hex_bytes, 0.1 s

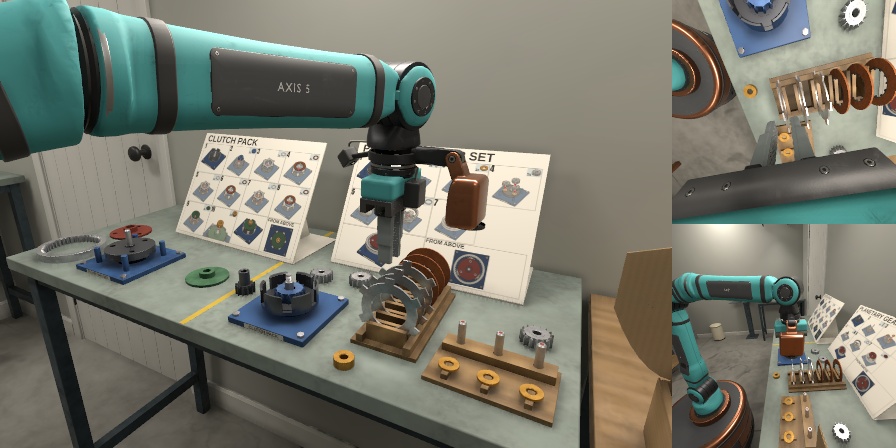R 78 242 580, -1 100 0, 50 0 86, 20. Camera 406, 0 32 95, 100 1 0

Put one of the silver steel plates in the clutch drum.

7FC805812800800800D1B
